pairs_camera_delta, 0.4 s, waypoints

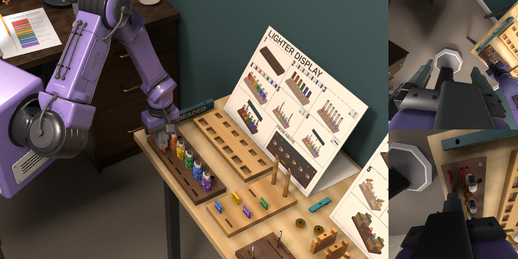R -92 37 1658, 0 72 69, 86 -35 37, 3. L -275 -295 1615, 0 72 69, 86 35 -37, 94. Base. Camera 1225, 0 -72 -69

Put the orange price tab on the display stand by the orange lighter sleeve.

R: position x=+0 y=+6 z=+6 rotation rx=+0.0 ry=-0.1 rz=+0.2 grip=-3 | L: position x=+0 y=+0 z=+0 | base forward=+0 left=+0 turn_left=+0.0
